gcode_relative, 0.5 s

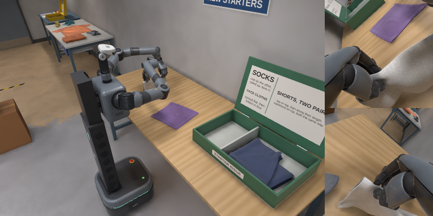R 465 260 151, -1 0 -100, -6 100 0, 0, tips 17 44 120, 25 60 124, 6 58 124, -13 53 121. L 632 276 146, 1 1 -100, -6 100 1, 0, tips 17 -43 121, 24 -58 124, 6 -58 124, -13 -52 121. Base. Camera -310 -1376 1076, 40 72 -56, 85 -52 -6

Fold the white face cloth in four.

T1 G91 G1 X-0.8 Y3.4 Z-32.6 A4.3 B0.1 C0.0 S0.0
T2 G91 G1 X10.0 Y3.0 Z-26.5 A3.7 B0.3 C0.0 S0.0
